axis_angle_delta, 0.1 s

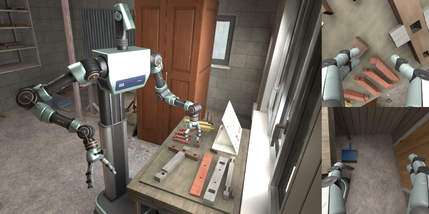R 378 -388 200, 60 -5 -80, 21 -95 22, 126, tips 0 -75 146, 12 74 147, -12 74 147. L 372 354 99, 1 0 -100, -45 -89 0, 62, tips 0 40 146, 12 -39 147, -12 -39 147. Base. Camera 1101 -767 915, -63 67 -40, 72 69 3

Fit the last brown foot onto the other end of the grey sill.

right position: 0.0 0.0 0.0; index: 0.0 0.0 0.0; middle: 0.0 0.0 0.0
left position: -0.4 3.1 0.2; rotation: 0.00 0.01 -1.00 9.5; thumb: 0.0 0.0 0.0; middle: 0.0 0.0 0.0
base: 0.0 0.0 0.0
